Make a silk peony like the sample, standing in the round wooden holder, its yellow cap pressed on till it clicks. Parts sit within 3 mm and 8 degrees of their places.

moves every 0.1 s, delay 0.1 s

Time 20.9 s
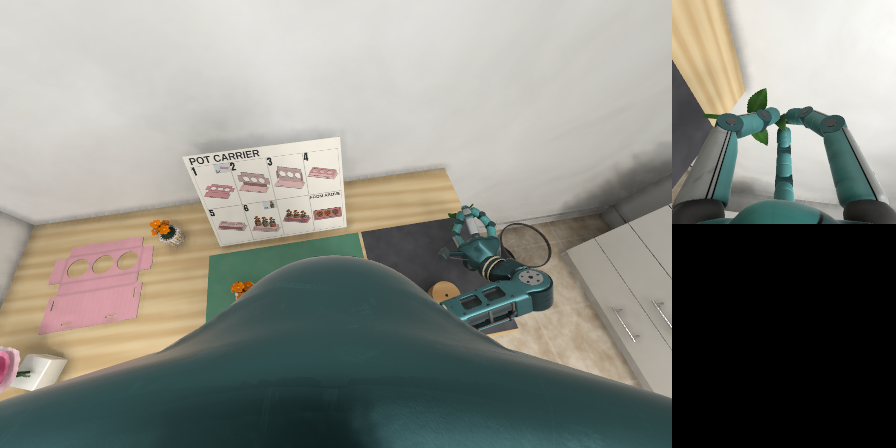C563 R585647335499511599550414510015t500485652i510506652m483510653e531635257

Rm508497497 B456499512
Rm508497497 B447499515
Rm508497497 B440499516
Rm508497497 B437499516
Rm508497497 B438499517
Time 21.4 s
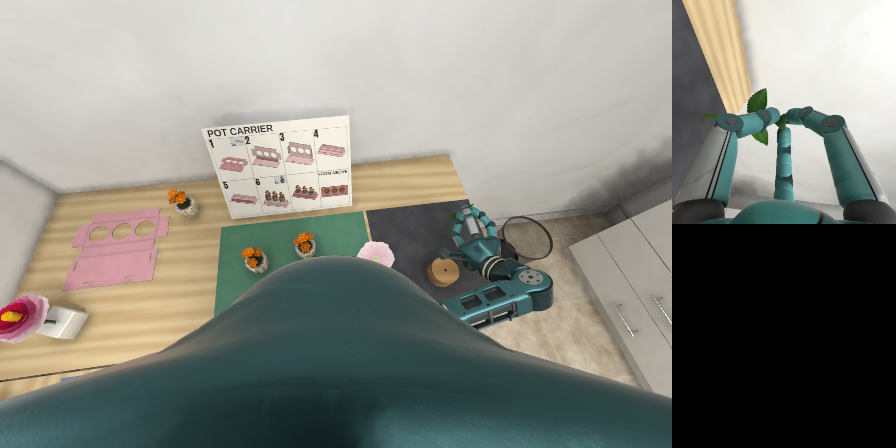C562 R585647335499511599550414509015t500485652i510506652m483510653e531635257

Rm508497497 B442499516
Rm508497497 B449499514
Rm508497497 B458499511
Rm508497497 B470500507
Rm508497497 B484500503
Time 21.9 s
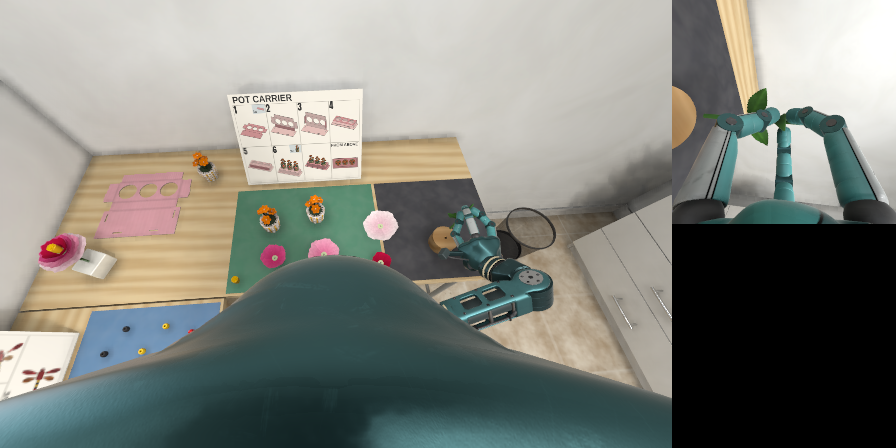C562 R585646336499510599550414509015t500485652i510506652m483510653e532635260

Rm508497497
Rm508497497
Rm508497497
Rm508497497
Rm508497497
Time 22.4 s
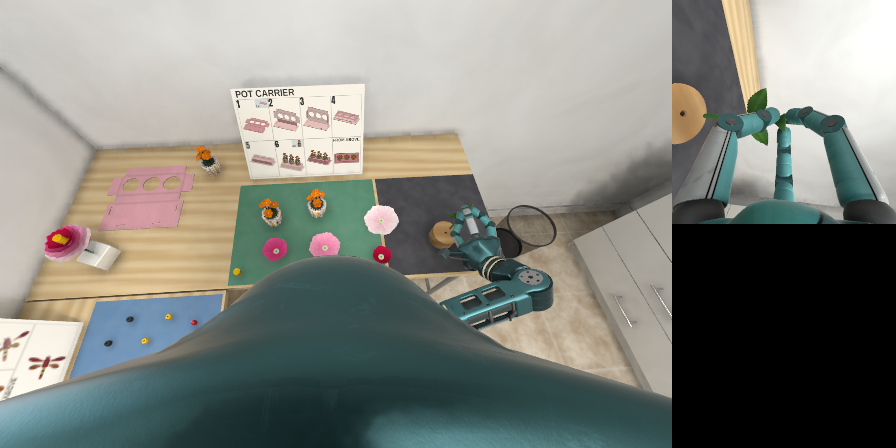C562 R585647335499511599550414510015t500485652i510506652m483510653e532635259

Rm508497497
R500500500m508497497
Rm508497497
Rm508497497
Rm508497497
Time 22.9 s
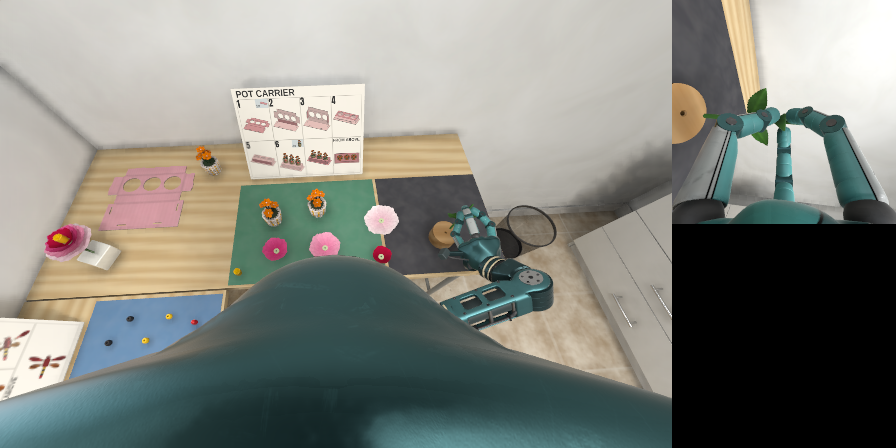C562 R585647335499511599550414510015t500485652i510506652m483510653e532635260

R500502499m508497497
R501507500m508497497
R501508500500501500500m508497497
Rm508497497
R500501500m508497497
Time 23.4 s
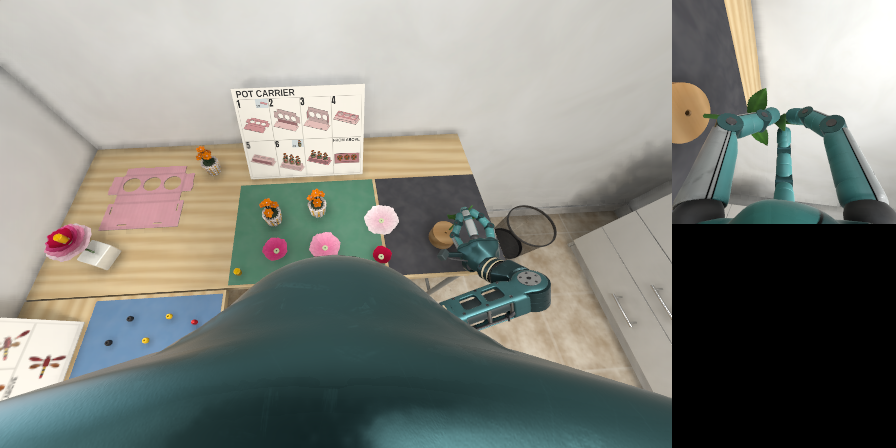C562 R585649335500510599550414509015t500485652i510506652m483510653e531636260

Rm508497497
Rm508497497
R499501501m508497497
R498504501501500499500m508497497
R497508501501500498500m508497497
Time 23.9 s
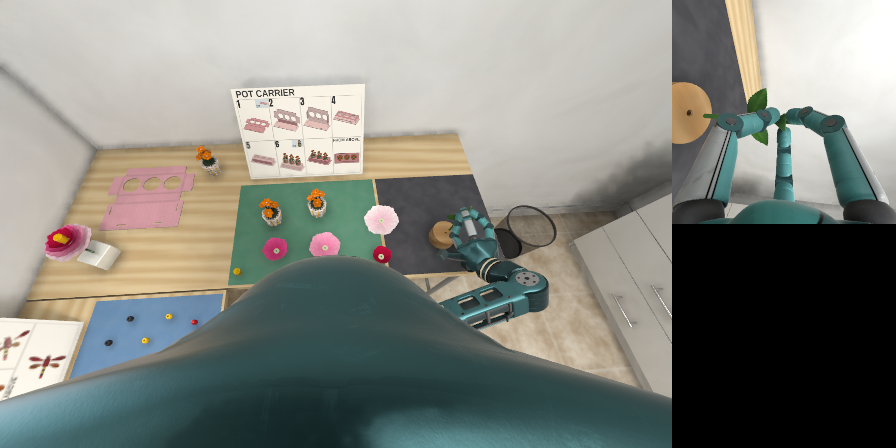C562 R585650336500510600549413509015t500485652i510506652m483510653e531636260

R497511500501500497500m508497497
R498511500501500498500m508497497
R499510500m508497497
R500507500m508497497
R500507500m508497497
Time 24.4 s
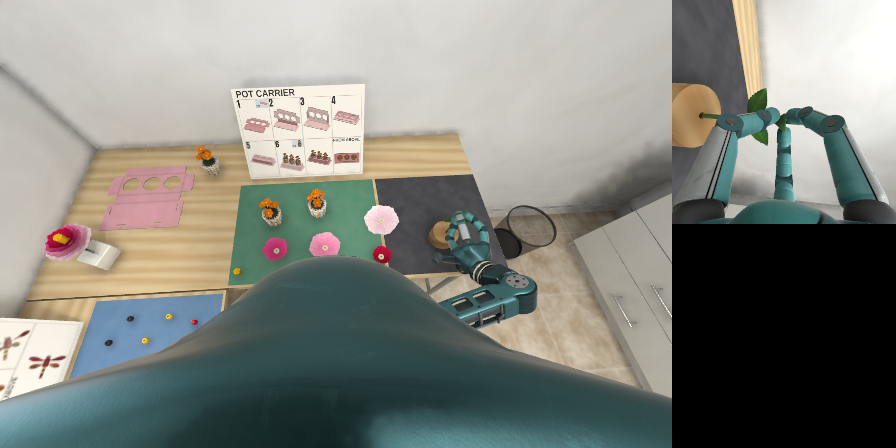C562 R584655336500509600547412507015t500485652i510506652m483510653e529637259

R500509500m508497497
R500513500m508497497
R500515500m508497497
R500515500m508497497
R500512500m508497497
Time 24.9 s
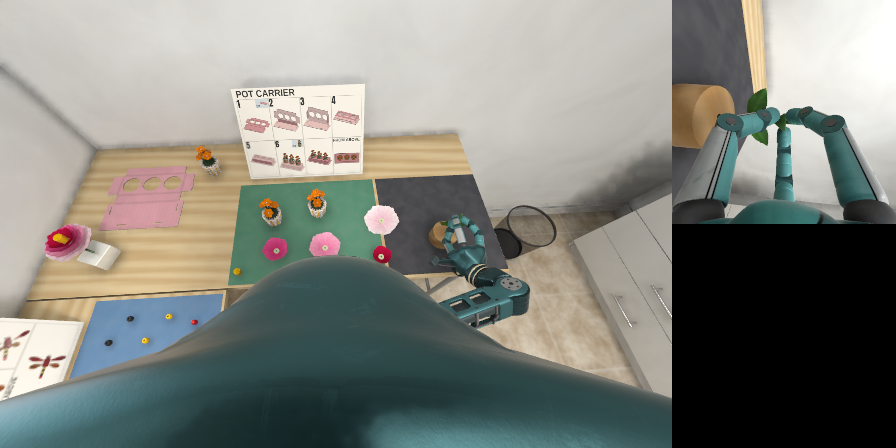C562 R584662336500508600547412507015t500485652i510506652m483510653e529636260

R500509500m508497497
R500505500m508497497
Rm508497497
Rm508497497
Rm508497497
Rm508497497
Rt500502499i498499499m504499498
Rt500501500i499500500m501500500
Rt500499500i501501500m499500500
